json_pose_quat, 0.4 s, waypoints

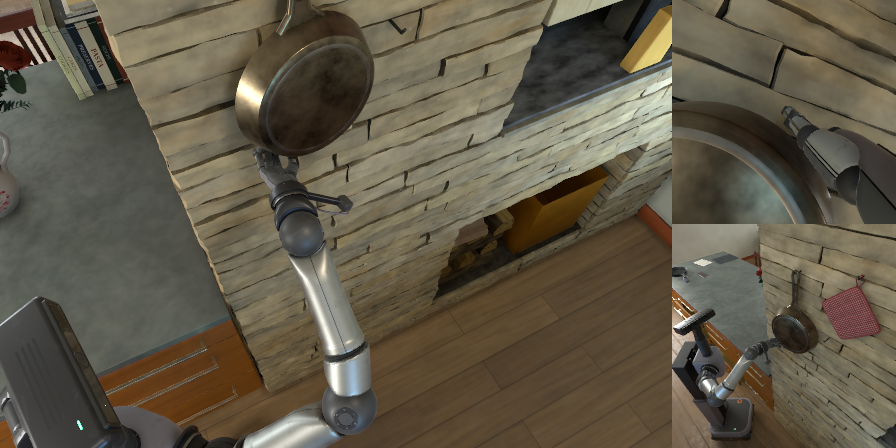R 581 -113 1541, 82 23 53, 25 69 -68, 0, tips 54 80 67, 19 62 85, 4 50 77, -10 55 83. Camera 36 -394 2170, 52 18 -84, 31 -95 0
{"arm": {"position": [0.581, -0.113, 1.541], "rotation": [0.828, -0.275, 0.399, -0.281], "gripper": 0.000, "thumb": [0.054, 0.080, 0.067], "index": [0.019, 0.062, 0.085], "middle": [0.004, 0.050, 0.077], "ring": [-0.010, 0.055, 0.083]}}

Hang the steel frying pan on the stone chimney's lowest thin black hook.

{"arm": {"position": [0.612, -0.145, 1.531], "rotation": [0.815, -0.305, 0.324, -0.371], "thumb": [0.047, 0.084, 0.065], "index": [0.019, 0.054, 0.080], "middle": [0.005, 0.046, 0.072], "ring": [-0.010, 0.050, 0.079]}}
